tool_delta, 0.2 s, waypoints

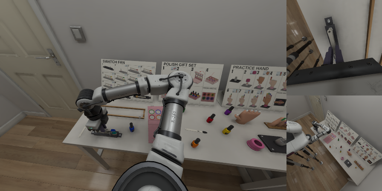R -218 485 267, 0 100 0, 11 0 99, 9. Base. Camera 545, 0 67 74, 100 0 0

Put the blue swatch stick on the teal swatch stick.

R500500502500500500491 B500500500
